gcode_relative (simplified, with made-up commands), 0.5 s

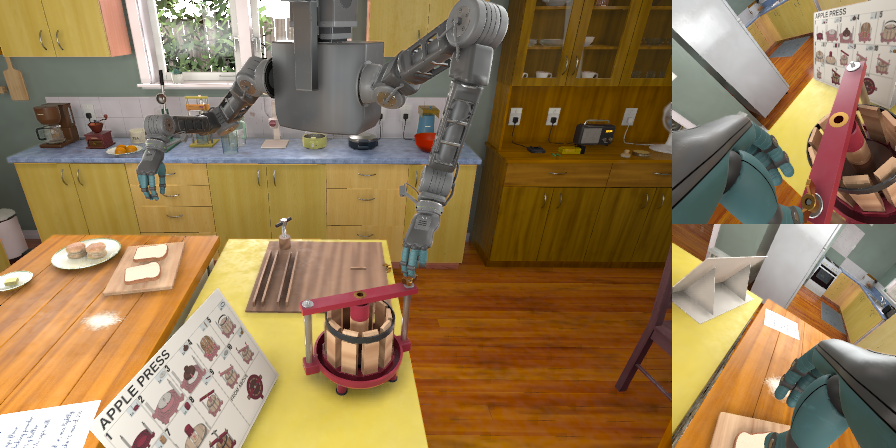R 391 -398 1202, 1 1 -100, 94 34 1, 36, tips 15 22 124, 24 72 126, 6 72 125, -10 40 66. L 347 446 1147, 1 1 -100, -100 -5 -1, 31, tips 15 -24 125, 24 -70 125, 6 -69 125, -10 -41 66. Base. Camera 1208 697 1692, -79 -43 -44, -48 88 0

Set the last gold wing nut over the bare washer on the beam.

T1 G91 G1 X0.0 Y0.0 Z0.0 A0.0 B0.0 C0.0 S35.9
T2 G91 G1 X0.0 Y0.0 Z0.0 A0.0 B0.0 C0.0 S71.0
T2 M100 (thumb) 0.8 32.8 -2.2
T2 M100 (index) -8.1 -32.1 -2.1
T2 M100 (middle) -0.2 23.4 -45.1
